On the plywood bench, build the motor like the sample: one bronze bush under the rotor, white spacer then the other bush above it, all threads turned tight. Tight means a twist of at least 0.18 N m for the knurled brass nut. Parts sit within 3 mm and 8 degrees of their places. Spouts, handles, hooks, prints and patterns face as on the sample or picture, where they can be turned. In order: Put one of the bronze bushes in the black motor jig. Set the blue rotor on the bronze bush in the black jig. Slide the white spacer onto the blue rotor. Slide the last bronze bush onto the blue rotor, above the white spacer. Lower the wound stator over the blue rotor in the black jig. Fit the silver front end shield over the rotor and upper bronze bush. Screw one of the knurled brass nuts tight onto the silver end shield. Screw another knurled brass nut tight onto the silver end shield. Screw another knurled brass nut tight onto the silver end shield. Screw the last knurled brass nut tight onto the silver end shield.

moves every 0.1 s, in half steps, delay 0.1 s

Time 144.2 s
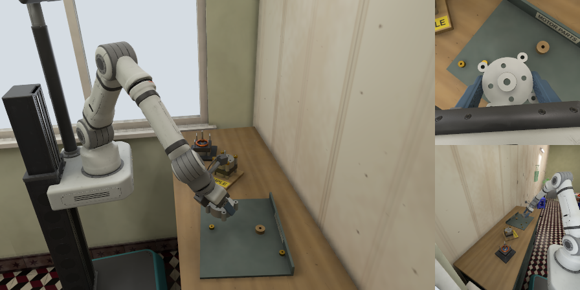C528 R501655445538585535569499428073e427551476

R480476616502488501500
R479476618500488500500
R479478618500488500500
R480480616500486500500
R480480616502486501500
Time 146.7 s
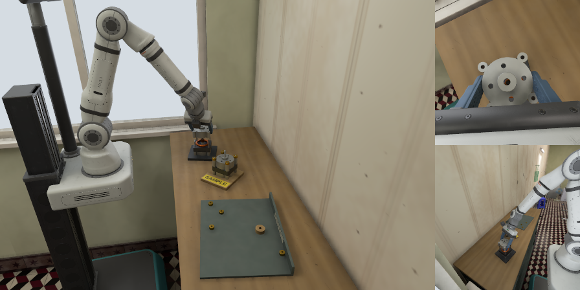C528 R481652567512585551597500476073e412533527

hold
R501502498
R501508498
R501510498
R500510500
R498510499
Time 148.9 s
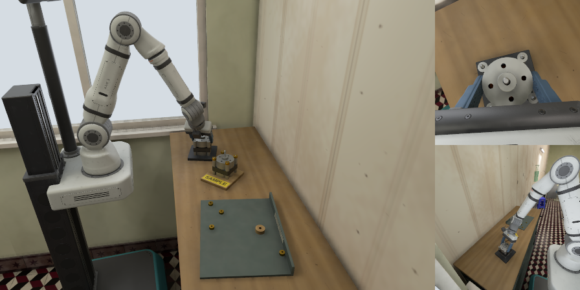C528 R481664567513585551597500476073e423537529

R498506499
R498510499
R500514500
R500518500
R498520499
R498522499
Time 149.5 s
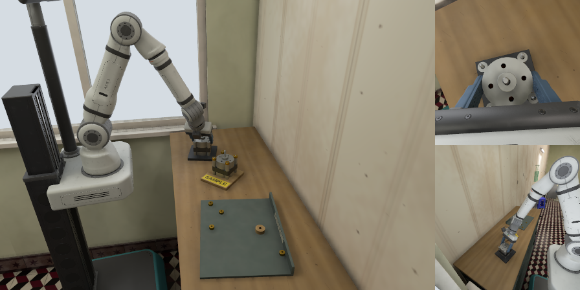C528 R481664567513585551597500476073e423537529

R500526500
R500530500
R500532500
R504502500500500500500
R502502501497500501500
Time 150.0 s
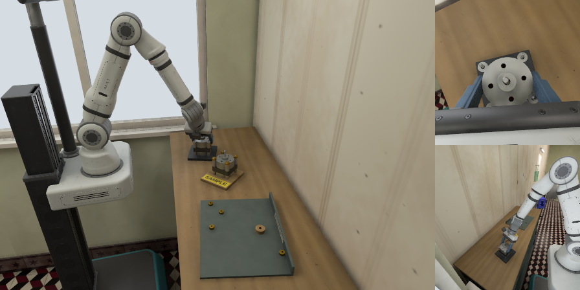C528 R481664567513584552597500476073e424537529

hold
hold
R500502500
hold
R500500500500500500500
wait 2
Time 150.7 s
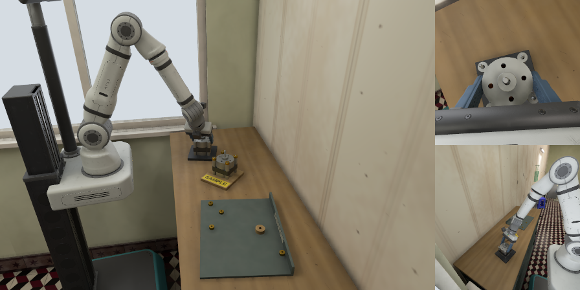C528 R482664567513584552597500476073e423537529

hold
hold
R500500500500500500515
hold
hold
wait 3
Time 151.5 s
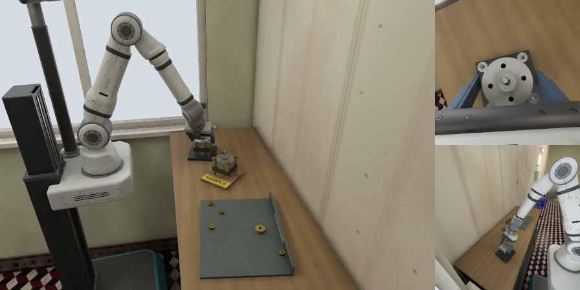C528 R482664567513584552597500476088e423537529

R500494500497498501500
R498482499496496500500
R498470499496486500500
R496468498496474500500
R501470494493464501500
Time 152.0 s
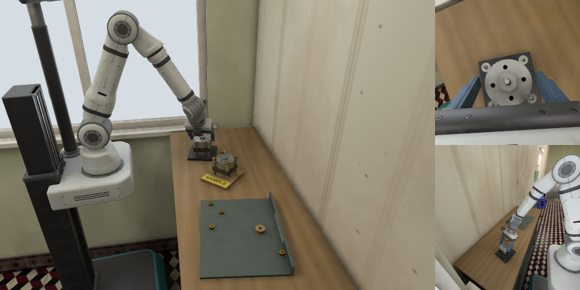C528 R481660567510586551598499482088e421536529

R501472492493460501500
R501474487493460501500
R501476483492460499500
R503480479492460499500
R502480477492460499500
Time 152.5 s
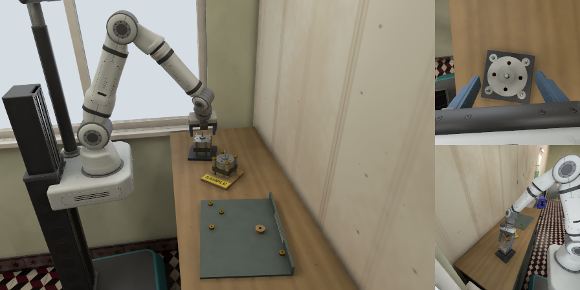C528 R481654563493589545599499516088e420536528

R502484470492460499500
R504486467493460497500
R504488462493460497460
R504490458493460497460
R505492454493460497460
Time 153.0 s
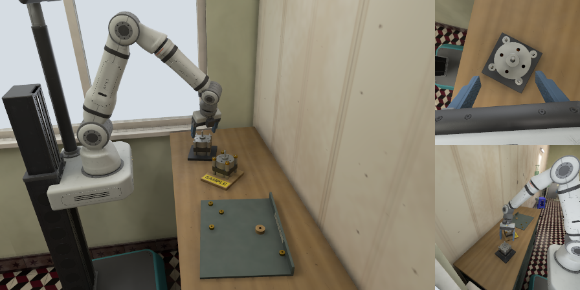C528 R482650555481592534587500549088e422537527

R504494451495460496460
R507496446495460496460
R507498442494460495461
R507502437494460493500
R506504434494460493500
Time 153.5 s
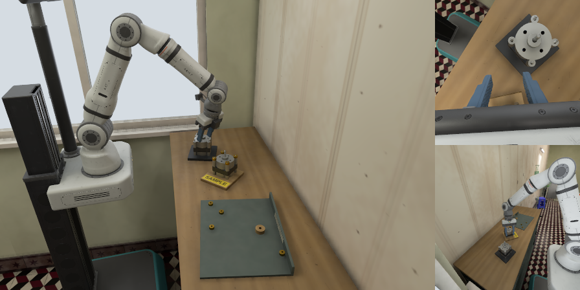C528 R484649542474594522565500576044e424538525

R506506428494460493500
R508508425494460493500
R508510425496460494500
R508510425497462492500
R509510427497462492500
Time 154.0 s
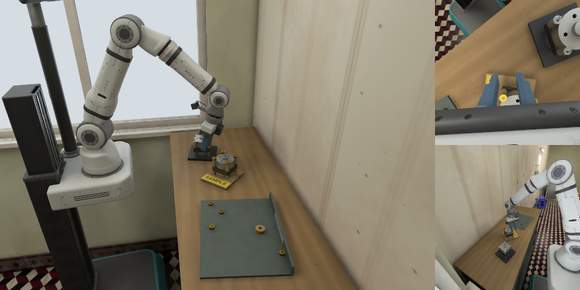C528 R485651524474596510535499594028e426538521

R506510433497462492500
R507510437497460492500
R506510439497460492500
R506510439497460492500
R506510439500460491500
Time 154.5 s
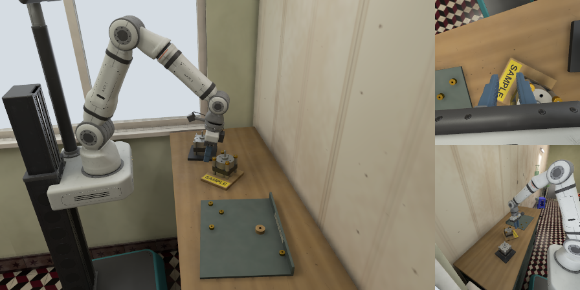C528 R487653507479598501502500600028e427539517

R508510440501460492500
R508508440501460492500
R508508440500460491500
R507510442501460492500
R506510439501460492500
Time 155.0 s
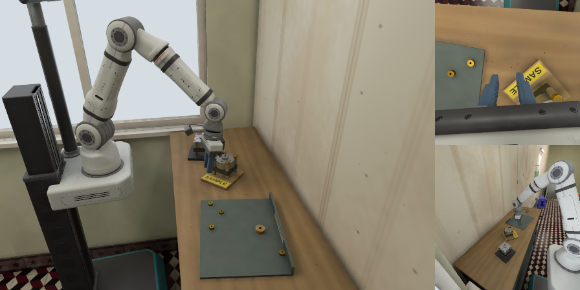C528 R489656492487599496468500595028e426539512

R507512437501460494500
R505516441502460495500
R507520446503460493500
R505526454503460493500
R504528462503460493500
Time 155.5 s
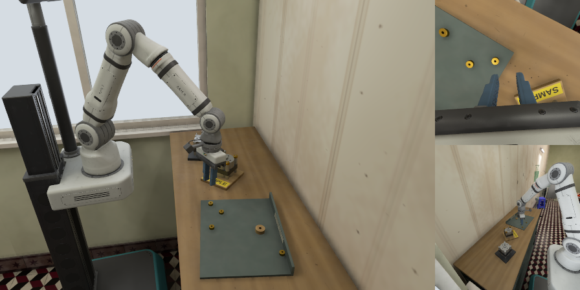C528 R490660478494600496437500578028e428540506

R502534470504460495500
R502538477506462496500
R502538486504466495500
R500530496504474495500
R500520500502482496500
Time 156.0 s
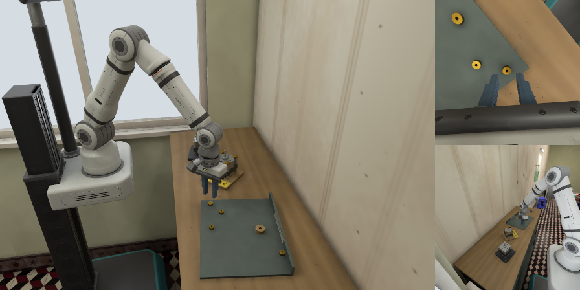C528 R491669472499600499416500554028e431544500

hold
hold
hold
R500506500
R501516498
R501528498
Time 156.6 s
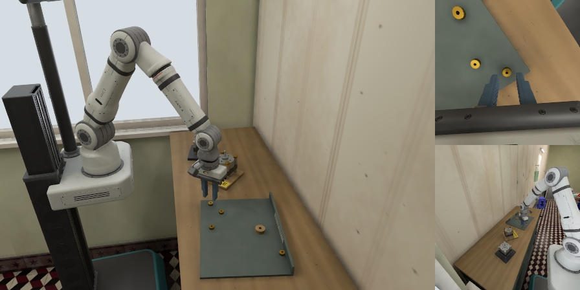C528 R490671472500600500413500549028e433545499

R501530498
R500526500
R500518500
hold
R500502500
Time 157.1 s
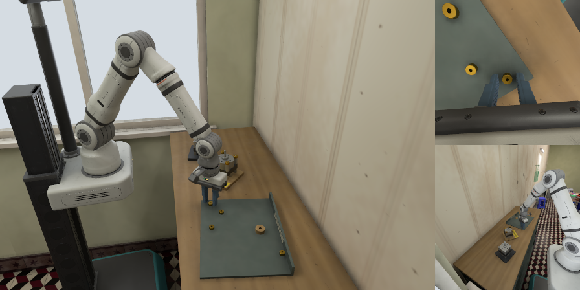C528 R491677472500600500413500549028e436548498

hold
R500500500502500501472
hold
hold
hold
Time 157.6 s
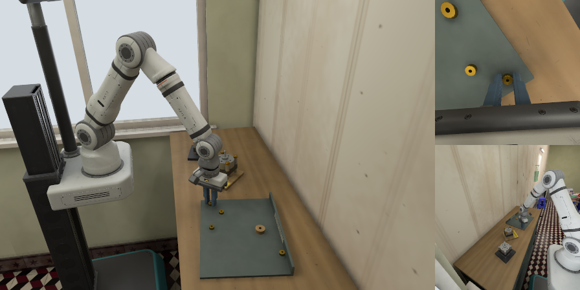C528 R491677472500600500413500549016e437548497

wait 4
R499486502498494499500
R499472502498486499500
R498456510500474500500
R496448518500466500500
R495444531500460500500
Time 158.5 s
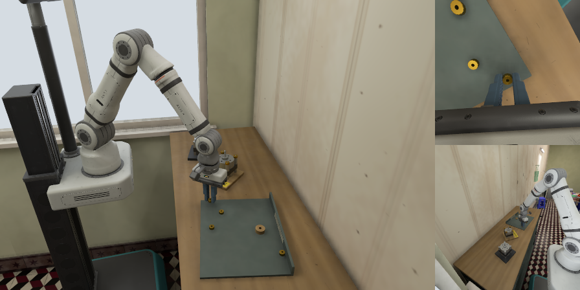C528 R490673472500600500409500541015e434545499

R494446543500460500500
R490452555500460500500
R487456567500460500500
R485458581500460500500
R485462592502460501500
